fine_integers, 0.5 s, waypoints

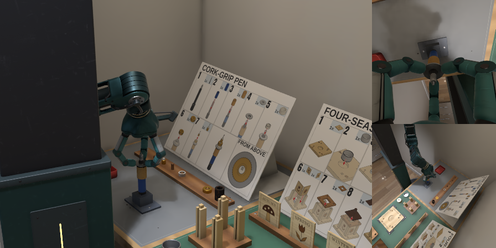R 48 -259 917, 0 0 -100, -88 48 0, 31, tips 0 -25 136, 20 11 136, -20 12 136. Base. Camera -1234 183 1584, 85 -37 -38, -40 -91 0
4786,-25928,91719,15998,-27034,-10,3075,0,-2487,13568,1977,1142,13580,-2020,1166,13603,0,0,0

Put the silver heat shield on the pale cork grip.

4785,-25930,91747,15991,-27036,-2,3317,0,-2687,13572,2080,1243,13582,-2122,1268,13601,-6,1,5
